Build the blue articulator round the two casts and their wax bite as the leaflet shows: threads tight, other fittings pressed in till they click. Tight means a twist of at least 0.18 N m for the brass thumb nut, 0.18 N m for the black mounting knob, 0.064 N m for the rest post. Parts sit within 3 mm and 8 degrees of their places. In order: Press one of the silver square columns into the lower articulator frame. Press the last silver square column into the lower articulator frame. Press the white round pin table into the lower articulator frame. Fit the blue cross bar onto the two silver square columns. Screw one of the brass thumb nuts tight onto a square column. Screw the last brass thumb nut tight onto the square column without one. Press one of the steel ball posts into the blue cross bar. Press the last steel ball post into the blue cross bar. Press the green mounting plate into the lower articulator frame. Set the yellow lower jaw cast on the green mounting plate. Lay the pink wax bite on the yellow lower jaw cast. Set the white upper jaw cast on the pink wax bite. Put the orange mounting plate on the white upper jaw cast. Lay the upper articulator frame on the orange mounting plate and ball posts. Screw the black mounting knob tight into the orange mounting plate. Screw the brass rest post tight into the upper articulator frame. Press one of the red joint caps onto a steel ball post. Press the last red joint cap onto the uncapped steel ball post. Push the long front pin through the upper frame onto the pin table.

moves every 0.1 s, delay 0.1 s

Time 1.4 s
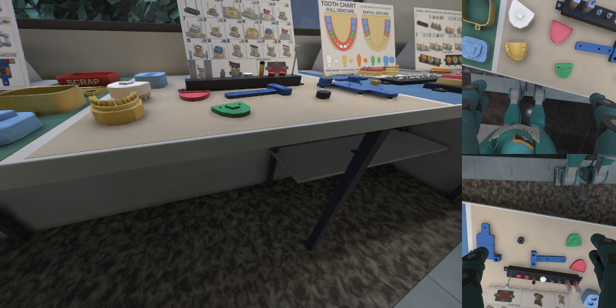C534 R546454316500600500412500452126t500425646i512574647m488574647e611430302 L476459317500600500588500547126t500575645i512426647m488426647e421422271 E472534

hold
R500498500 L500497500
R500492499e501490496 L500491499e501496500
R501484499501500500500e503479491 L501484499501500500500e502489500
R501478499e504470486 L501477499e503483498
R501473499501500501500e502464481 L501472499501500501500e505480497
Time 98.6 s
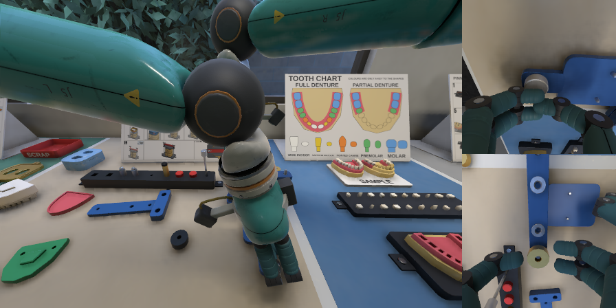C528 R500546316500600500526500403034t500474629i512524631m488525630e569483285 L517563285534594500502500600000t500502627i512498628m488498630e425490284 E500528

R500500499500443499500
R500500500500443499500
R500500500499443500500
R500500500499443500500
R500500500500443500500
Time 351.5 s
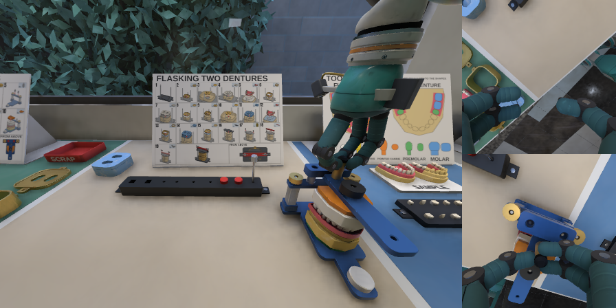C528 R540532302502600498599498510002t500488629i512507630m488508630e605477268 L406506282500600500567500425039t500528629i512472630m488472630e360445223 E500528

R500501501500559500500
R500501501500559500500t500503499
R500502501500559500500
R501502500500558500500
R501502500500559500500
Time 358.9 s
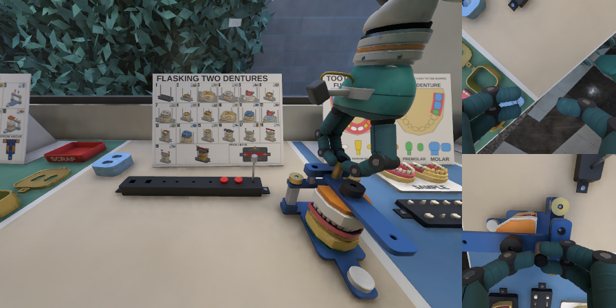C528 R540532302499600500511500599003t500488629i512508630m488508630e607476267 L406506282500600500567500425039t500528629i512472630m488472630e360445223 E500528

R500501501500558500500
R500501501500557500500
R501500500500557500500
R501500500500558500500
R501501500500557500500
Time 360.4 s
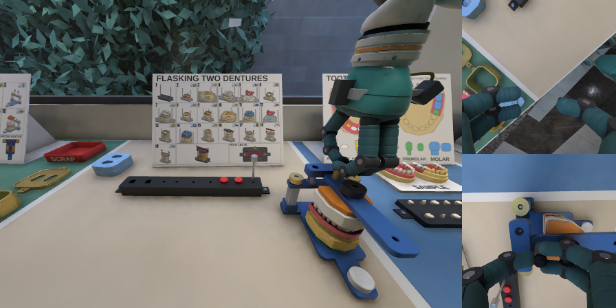C528 R540532303501600500481500402003t500488629i512508630m488508630e606481267 L406506282500600500567500425039t500528629i512472630m488472630e360445223 E500528

R500501499500558500500
R500501499500557500500
R500501499500557500500
R500501499500557500500
R499501499500556500500
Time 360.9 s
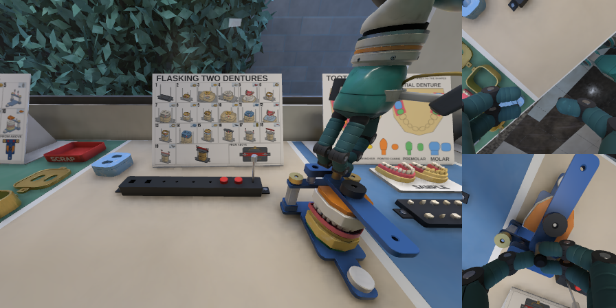C528 R540532302501600499402500480003t500488629i512508630m488508630e606484267 L406506282500600500567500425039t500528629i512472630m488472630e360445223 E500528

R499501499500538500500
R499501499500516500500
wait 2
Rt500502499
Rt500501500m500499500
Rt500499500i500501500m500501500
Rt500498500i500502500m500502500
Rt500497500i500504500m500504500
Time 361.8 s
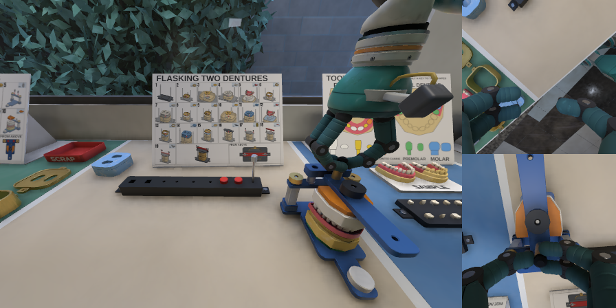C528 R540533302500600499400501504005t500486629i512509630m488508630e605485267 L406506282500600500567500425039t500528629i512472630m488472630e360445223 E500528

Rt500496500i500505500m500505500
Rt500492500i500509500m500511501
Rt500495500i500508501m500508501
hold
hold
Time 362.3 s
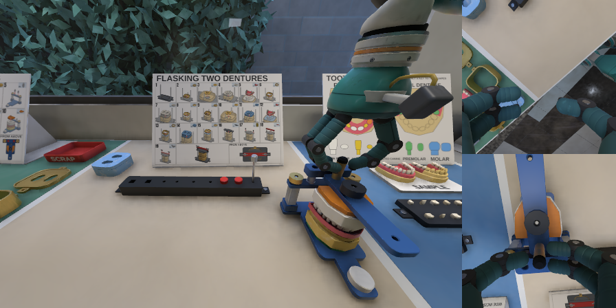C528 R540533302500600499400500504022t500479629i512518630m488518631e605485267 L406505282500600500567500425039t500528629i512472630m488472630e360445223 E500528

R500499500500499500500
R500499500500481501500
R500498500501458501500
R500498500501446500500
R500499500500443500500
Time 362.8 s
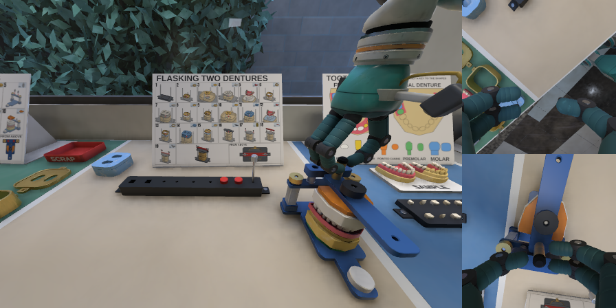C528 R540532302500600500411500454022t500479629i512519631m488519631e606483266 L406505282500600500567500425039t500528629i512472630m488472630e360445223 E500528

R499500501500442500500
R499500501500443500500
R500500500500443500500
R500500500500443500500
R500500500501443500500
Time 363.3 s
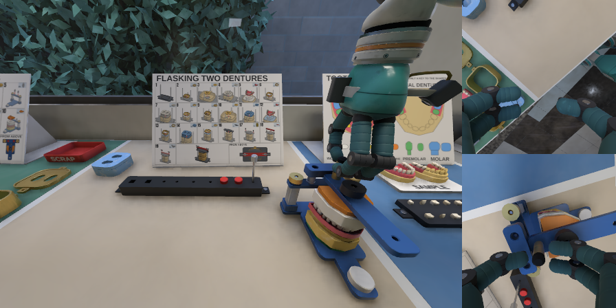C528 R540532302500600500498500400022t500479629i512519631m488519631e606481267 L406505282500600500567500425039t500528629i512472630m488472630e360445223 E500528

R499500500500443500500
R500500500500443500500
R500500500500443500500
R500500499500442500500
R499500499500442500500
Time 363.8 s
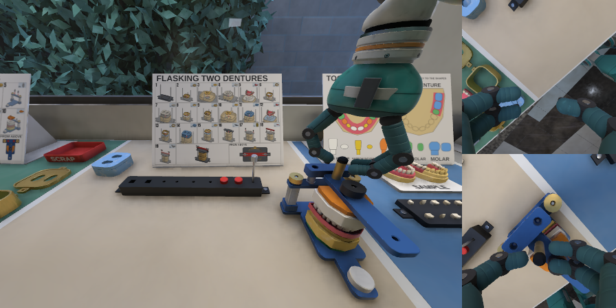C528 R540532302500600500587500450022t500479629i512519631m488519631e606479267 L406505282500600500567500425039t500528629i512472630m488472630e360445223 E500528

R500500500501442500500
R500500500501443500500
R500500500500443500500
R500500500500443499500
R501500500500443500500
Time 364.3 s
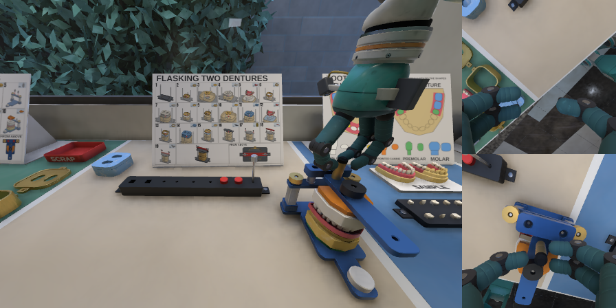C528 R540532302500600500585500552022t500479629i512519631m488519631e607477267 L406506282500600500567500425039t500528629i512472630m488472630e360445223 E500528

R501500500500443500500
R501500500500443500500
R500500500500443500500
R500500500500442500500
R500500500500443500500t500504500i500497500m500498500
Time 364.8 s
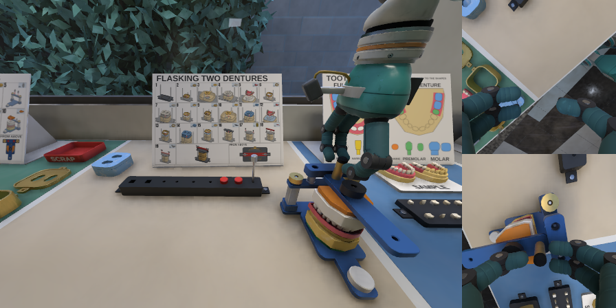C528 R540532302499600500495500600022t500479629i512519631m488519631e607476267 L406506282500600500567500425039t500528629i512472630m488472630e360445223 E500528

R500500500500442500500t500506500i500495500m500495500
R500500500500444500500i500495500
R500500500501462500500t500504500i500495500m500495500
Rt500503500i500495500m500495500
R501500500500497500500t500499500i500495500m500495500
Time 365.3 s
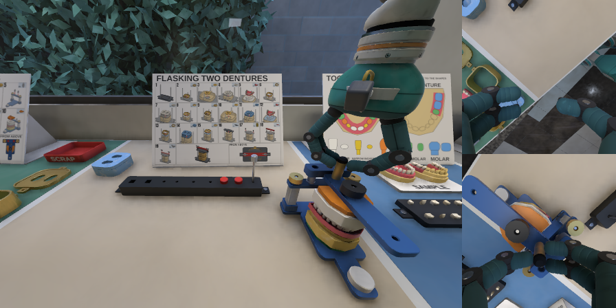C528 R540532302499600501427499568010t500486630i512512631m488513631e607475267 L406505282500600500567500425039t500528629i512472630m488472630e360445223 E500528

Rt500497500i500495500m500495500
Ri500495500m500495500
Ri500495500m500499500
Rt500503499i500499499m500499499
Rt500505498i500499498m500498498
R500500500500502500500t500506497i500498497m500497497
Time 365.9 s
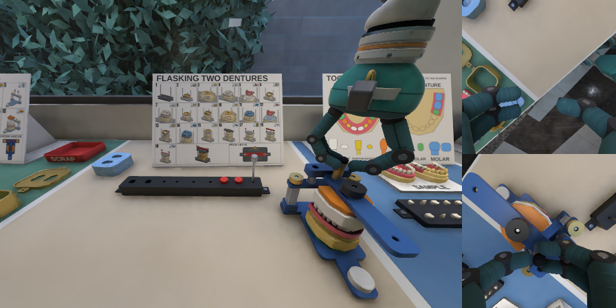C528 R540532302499600500427499568006t500485629i512507631m488509631e607475267 L406506282500600500567500425039t500528629i512472630m488472630e360445223 E500528

R500501500500519500500t500504498i500498498m500497498
R500501500500542500500t500502500m500497499
R500501500500554500500i500499500e500499500
R501501501500557500500t500502500
R501500501500558500500t500503499i500498500m500497499
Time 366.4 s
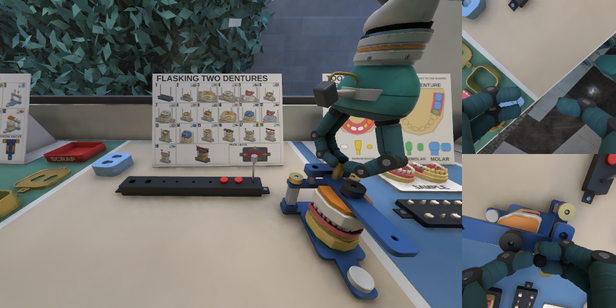C528 R540532302500600501490499599004t500486629i512507630m488508630e607475267 L406505282500600500567500425039t500528629i512472630m488472630e360445223 E500528

R501501500500558500500i500497499
R502501500500558500500
R502501500500557500500i500498499
R502501500500557499500
R502501500500557500500
